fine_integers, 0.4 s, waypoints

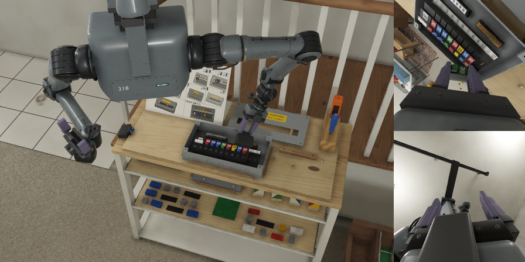R 240 -246 582, 38 0 92, 73 61 -30, 94. L -67 406 184, 21 -43 -88, 2 90 -43, 39. Base. Camera 1285 81 1625, -69 5 -72, 11 99 -3
23984,-24603,58155,-1819,3647,-8957,9400,-6688,40598,18422,-432,28597,-6533,3925,0,0,0

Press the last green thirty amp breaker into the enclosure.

23968,-24608,58158,-1825,3647,-8956,9400,-4931,41734,18585,-5271,30773,-9979,2970,1,-3,-3
